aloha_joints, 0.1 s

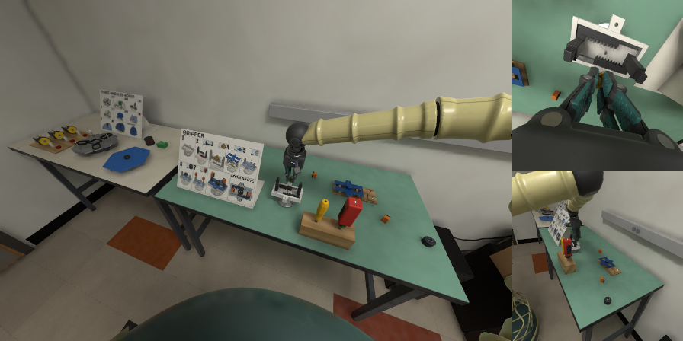R joints 115 24 62 108 96 65 -97, 711 15 135, 18 -1 -98, 6 100 0, 10. Torso joints 601. Base. Camera 131 21 658, 72 20 -66, 26 -97 0
[2.006, 0.421, 1.074, 1.890, 1.683, 1.141, -1.694, 0.09, 0.601, 0.000, 0.000, 0.000]

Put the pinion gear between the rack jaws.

[2.016, 0.421, 1.070, 1.943, 1.678, 1.139, -1.637, 0.00, 0.601, 0.000, 0.000, 0.000]
